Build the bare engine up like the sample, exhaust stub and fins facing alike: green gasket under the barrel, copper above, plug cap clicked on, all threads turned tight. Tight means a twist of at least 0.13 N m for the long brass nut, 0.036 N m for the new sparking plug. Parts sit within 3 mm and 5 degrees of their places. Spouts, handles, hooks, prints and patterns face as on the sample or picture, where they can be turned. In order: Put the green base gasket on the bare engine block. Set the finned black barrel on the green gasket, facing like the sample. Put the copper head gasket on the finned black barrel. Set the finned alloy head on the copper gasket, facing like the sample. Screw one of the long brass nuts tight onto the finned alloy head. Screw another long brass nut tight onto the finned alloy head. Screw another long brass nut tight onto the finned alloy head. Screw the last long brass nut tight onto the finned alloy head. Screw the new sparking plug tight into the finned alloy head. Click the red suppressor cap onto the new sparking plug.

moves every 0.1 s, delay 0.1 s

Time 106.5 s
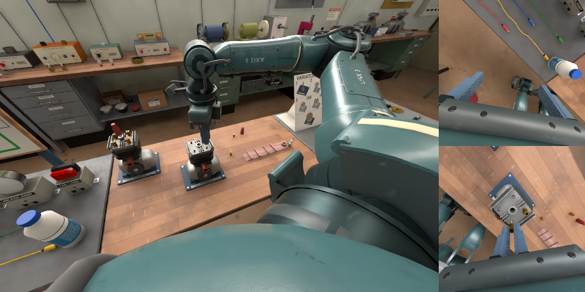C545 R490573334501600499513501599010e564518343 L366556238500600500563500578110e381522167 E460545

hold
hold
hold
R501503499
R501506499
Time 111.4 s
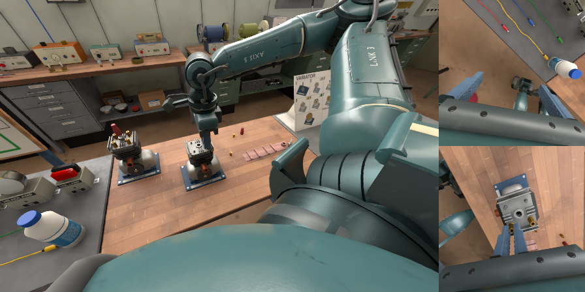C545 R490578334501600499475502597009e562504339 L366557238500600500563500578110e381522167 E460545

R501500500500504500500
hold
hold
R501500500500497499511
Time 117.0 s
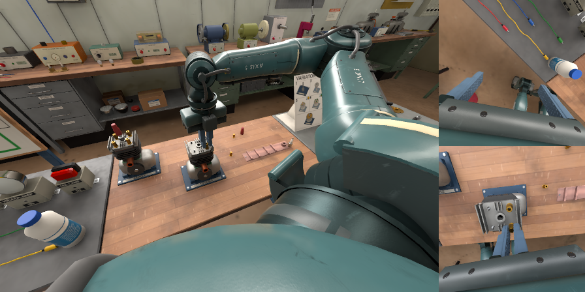C545 R490578334501600499593499537009e564517343 L366557238500600500563499578110e381522167 E460545

R500500500501557500500e500495499
R500500500500557499500
R500500500500557499500
R500500500500556500500e500497499
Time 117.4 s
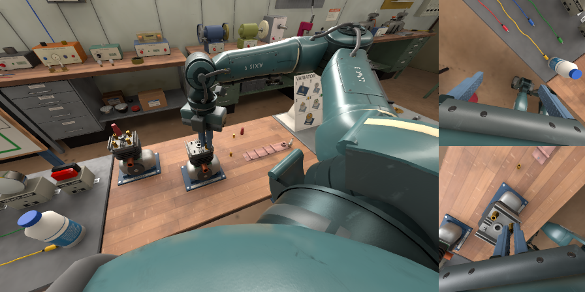C545 R490578334501600499591498458009e564516343 L366557238500600500563499578110e381522167 E460545

R500500500501556500497
R500500500500556500500
R500500500500556499500e499495499
R500500500500556499500
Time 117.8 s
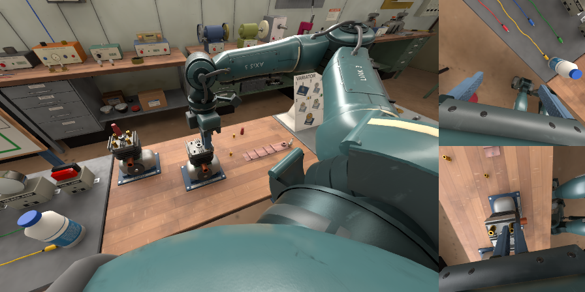C545 R490578334501600499533499405009e564515342 L366557238500600500563499578110e381522167 E460545

R500500500500557499500
R500500500500557500500e500496499
R500500500501557500500
R500500500501556499500
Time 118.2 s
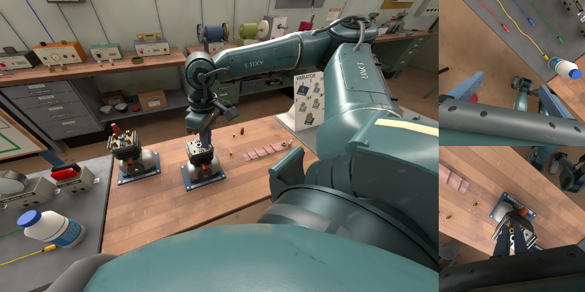C545 R490578334501600499453499412009e564513342 L366557238500600500563499578110e381522167 E460545

R500500500500556500500e499495498
R500500500500557500500
R500500500500557500500
R500500500500557499500e499495499
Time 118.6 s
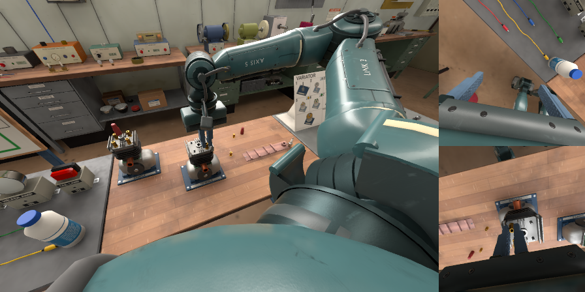C545 R490578334501600499404500473009e564511341 L366557238500600500563499578110e381522167 E460545

R500500500500556499500
R500500500500557500500
R500500500500556500500e499494498
R500500500500556499500
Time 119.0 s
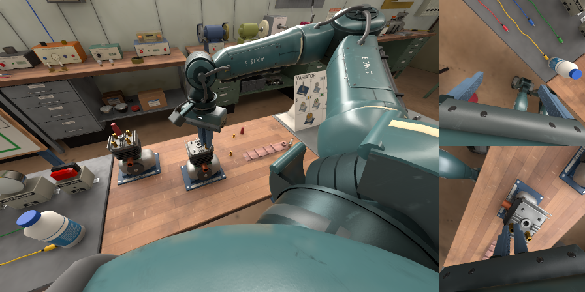C545 R490578334500600499414501551009e563510341 L366556238500600500563499578110e381522167 E460545

R500500500500554499500
R500500500500540500500
R500500500500524500500
R499501498500516500500e494481494
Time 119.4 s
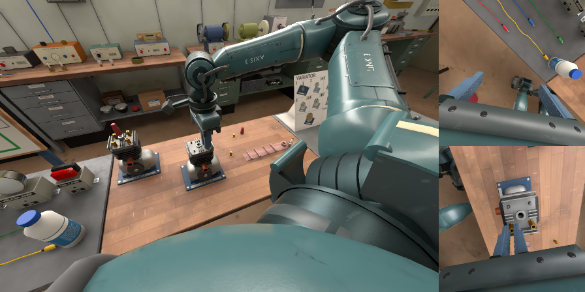C545 R490578334501600499463501593009e563508340 L366556238500600500563499578110e381522167 E460545

R500500499500512500500e490462486
R500500500500508500500e491467487
hold
hold
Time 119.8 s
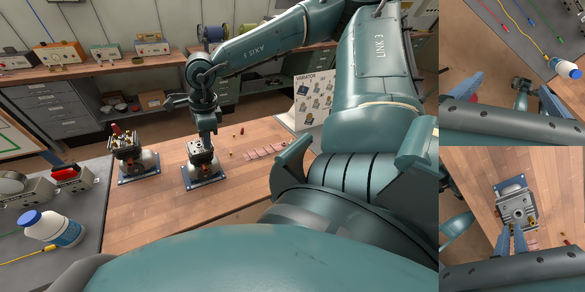C545 R490578334501600499478501598009e561498337 L366557238500600500563499578110e381522167 E460545

R500500500500497500511
R500500500500494500500e502509504
R500500500500486500500e504516507
R500500500500476500500e506523509
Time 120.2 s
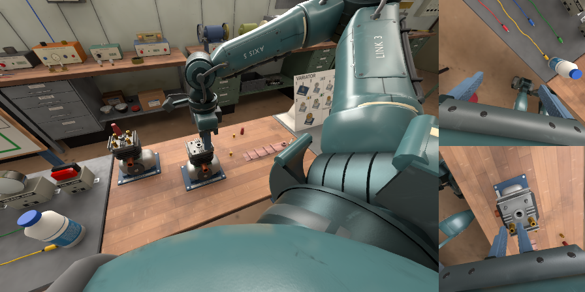C545 R490578334501600499472501596020e561498337 L366557238500600500563499578110e381522167 E460545

R500500500500462500500e506525509
R500500500500451500500
R500500501500445500500
R500500500500443500500
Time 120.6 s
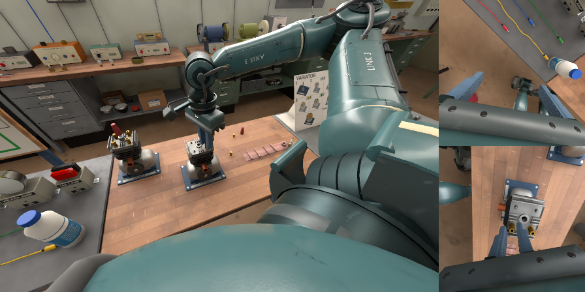C545 R490578334501600499424501565020e563507340 L366557238500600500563499578110e381522167 E460545

R500500500499444500500
R500500500500444500500e501503501
R500500500500444501500
R500500499500444500500
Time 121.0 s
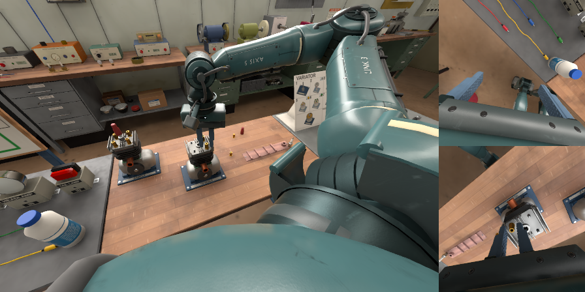C545 R490578334501600499401501490020e563510341 L366557238500600500563499578110e381522167 E460545

R500501500500444500500e500503501
R500500500500444500500
R500500500499444500500
R500500500499444500500
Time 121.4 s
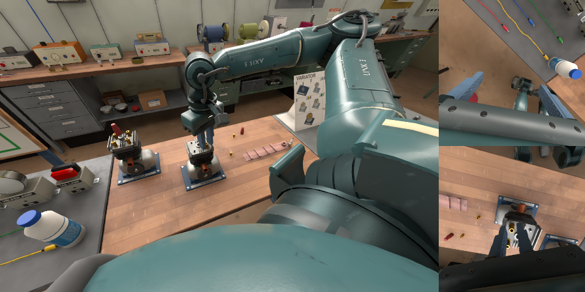C545 R490578334501600499439500421020e563511341 L366557238500600500563499578110e381522167 E460545

R500500500500444501500e501502500
R500500500500444501500
R500500500500444501500
R500500501500444500500
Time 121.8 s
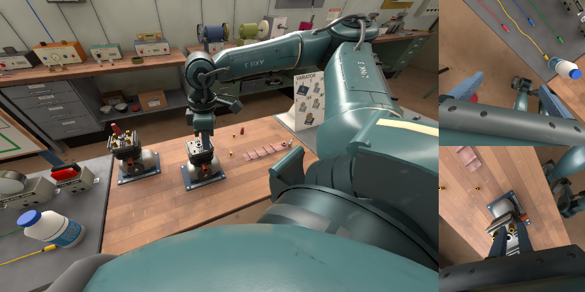C545 R490578334501600499515499401020e564513342 L366557238500600500563499578110e381522167 E460545

R501500500500444500500e500501500
R500500500500444500500
R500500500500444500500
R500500500499444500500
